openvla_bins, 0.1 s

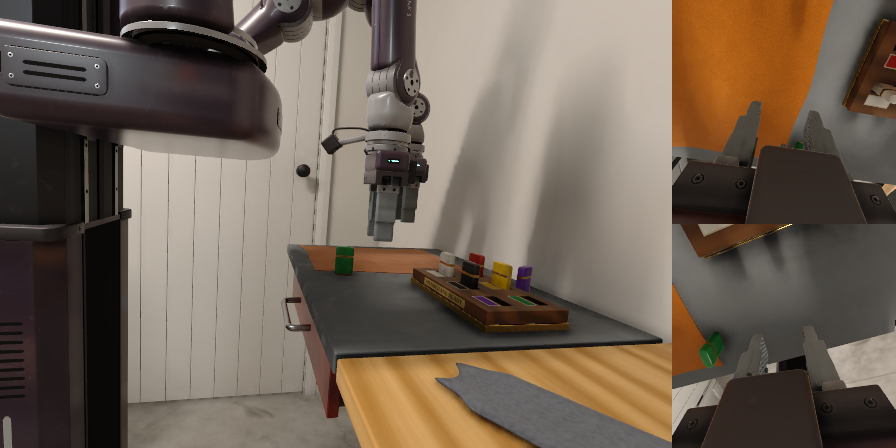R 70 11 540, -7 99 11, 10 12 -99, 40. L 145 -19 742, -7 99 11, 23 13 -96, 48. Base. Camera 978, 7 -99 -12

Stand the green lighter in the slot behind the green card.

120 127 145 128 130 128 109 118 124 143 128 128 128 129 128 128 128
